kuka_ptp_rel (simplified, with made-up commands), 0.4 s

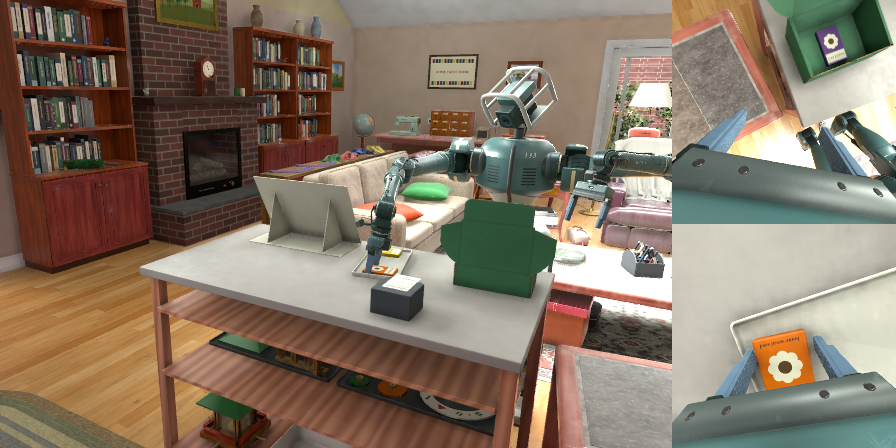R joints 88 30 -114 46 95 -72 102, 614 -360 21, 3 -18 -98, -100 -9 -1, 79. L joints 130 81 -116 134 97 -76 19, 367 266 213, 30 -20 -93, -56 -83 -1, 100. Torso joints 361. Base. Camera 2139 258 608, -86 -43 -26, -45 89 2

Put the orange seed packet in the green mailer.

R: PTP_REL {A1 -0.06, A2 -0.02, A3 0.02, A4 -0.05, A5 -0.02, A6 -0.01, A7 -0.04}
R: GRIP(76.1)
